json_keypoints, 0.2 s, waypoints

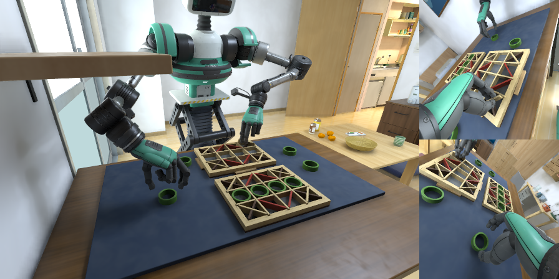R 565 -349 63, 1 2 -100, 34 94 3, 59, tips 15 10 124, 24 83 125, 7 84 125, -10 40 66, -22 39 60. L 399 13 52, -1 -11 -99, -71 70 -7, 0, tips 15 -38 124, 24 -52 126, 6 -54 125, -10 -42 56, -22 -41 51. Base. Camera 1019 -441 384, -83 40 -40, 44 90 -1
{"right": {"points": [563.6, -351.5, 182.8, 551.4, -385.7, 61.8, 578.2, -311.8, 63.8], "thumb": [14.6, 9.9, 124.3], "index": [23.7, 83.2, 125.4], "middle": [6.6, 83.9, 125.1], "ring": [-9.7, 40.2, 66.0], "little": [-21.6, 38.8, 59.7]}, "left": {"points": [400.0, 26.3, 170.8, 391.7, 20.1, 50.8, 406.0, 5.9, 52.3], "thumb": [15.0, -37.9, 124.1], "index": [24.2, -51.8, 125.7], "middle": [6.2, -54.4, 125.3], "ring": [-10.0, -42.2, 56.2], "little": [-21.8, -41.4, 51.4]}, "base": [0.0, 0.0, 0.000]}

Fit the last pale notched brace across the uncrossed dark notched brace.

{"right": {"points": [563.8, -351.6, 182.8, 551.4, -386.1, 61.9, 578.5, -311.7, 63.9], "thumb": [14.7, 9.7, 124.3], "middle": [6.6, 84.0, 125.0], "ring": [-9.8, 40.3, 65.8], "little": [-21.0, 38.7, 59.7]}, "left": {"points": [393.5, 20.5, 167.8, 391.3, 19.0, 47.4, 405.4, 4.9, 49.0], "thumb": [16.9, -52.2, 119.0], "index": [21.9, -44.0, 122.7], "middle": [6.1, -49.0, 121.7], "ring": [-10.6, -41.8, 56.6], "little": [-21.4, -41.4, 51.4]}, "base": [-0.1, -0.1, 0.000]}
